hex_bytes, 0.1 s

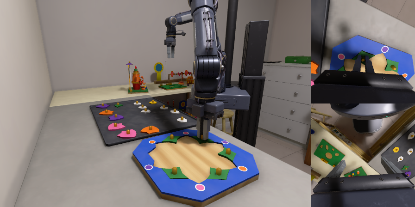R 108 23 1301, 0 100 0, -30 0 -95, 110. L 154 269 551, 0 100 0, 67 0 -75, 11. Base. Camera 304, -1 27 96, 100 2 0

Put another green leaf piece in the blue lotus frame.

800800800800800800000804802802800800800BF3800800800
